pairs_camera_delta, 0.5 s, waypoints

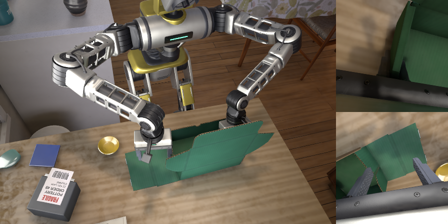R -45 144 912, 1 62 78, -100 7 -4, 85. L 254 134 1073, 6 84 54, -95 21 -22, 9. Base. Camera 952, 6 -59 -81

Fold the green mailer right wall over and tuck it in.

R: position x=-79 y=+48 z=+14 rotation rx=-0.2 ry=-8.6 rz=-10.1 | L: position x=+0 y=+4 z=+3 rotation rx=-0.1 ry=-0.2 rz=-0.3 grip=-9 | base forward=+0 left=+0 turn_left=+0.0
